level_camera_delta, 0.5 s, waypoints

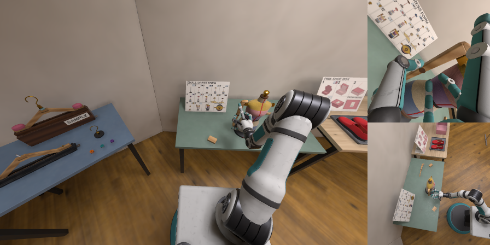R 419 658 633, 3 13 99, 100 -5 -2, 46, tips 0 -31 147, 113 -37 129, 18 25 147, -18 25 147, -112 -36 129. Base. Camera 897, 0 76 66, 100 0 0

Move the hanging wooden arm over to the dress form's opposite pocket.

R468464486451488445501t500500500i500500500m500500500r500500500l500500500 B501499500
